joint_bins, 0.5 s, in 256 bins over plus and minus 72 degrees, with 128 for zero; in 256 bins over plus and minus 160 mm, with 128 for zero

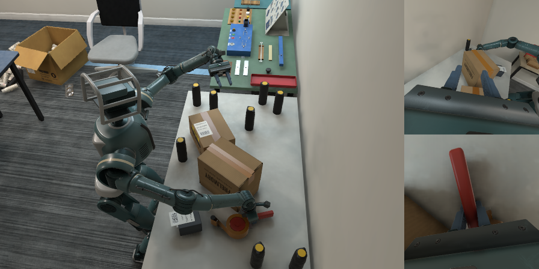R joints 87 23 -119 50 -74 52 10, 647 -228 16, 23 6 -97, 26 -97 0, 22. L joints 68 65 -34 81 -46 80 -51, 505 312 425, 31 -90 -31, -94 -33 -1, 45. Torso joints 352. Base. Camera 489 -1031 1496, -6 68 -73, 100 5 -4

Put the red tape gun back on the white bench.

127 127 129 125 129 129 126 116 128 128 128 128 128 128 128 104 128 128 128 128
